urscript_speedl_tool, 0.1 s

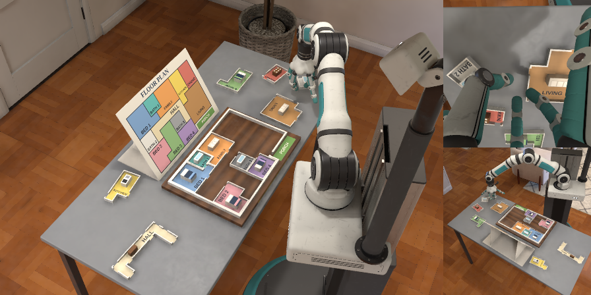R 320 1422 1609, 0 100 0, -100 0 -9, 29, tips 0 -22 147, 111 -36 131, 13 18 147, -14 18 147, -113 -37 129. Base. Camera 1505, 0 75 67, 100 0 0

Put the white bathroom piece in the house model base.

speedl(in_tool([-0.008, -0.004, 0.006, 0.00, 0.00, 0.00]), a=5)
rq_move(208)
set_thumb([0.000, 0.000, 0.000])
set_index([0.000, 0.000, 0.000])
set_middle([0.000, 0.000, 0.000])
set_ring([0.000, 0.000, 0.000])
set_little([0.000, 0.000, 0.000])
set_base([-0.035, -0.205, 0.00])
